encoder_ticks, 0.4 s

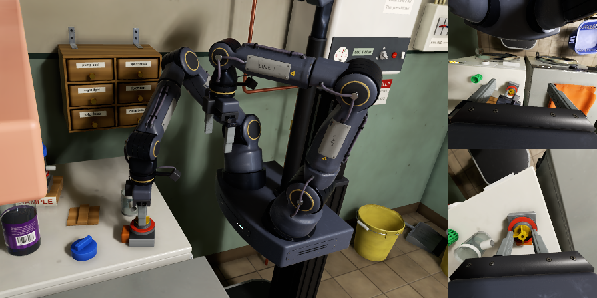R joints -18 49 16 87 -34 62 70, 476 10 80, 0 0 -100, 32 95 0, 37. L joints -58 6 -11 97 -13 92 48, 290 61 328, 0 0 -100, 0 100 0, 110. Torso joints 515. Base. Camera 723 897 765, -43 -79 -44, -90 43 10
1841,2604,2235,3033,1660,2749,2841,37,1394,2112,1922,3154,1904,3095,2589,110,515,0,0,2048

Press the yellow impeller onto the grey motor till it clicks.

1843,2621,2227,3036,1653,2730,2844,0,1395,2114,1921,3151,1905,3096,2586,110,514,0,0,2048
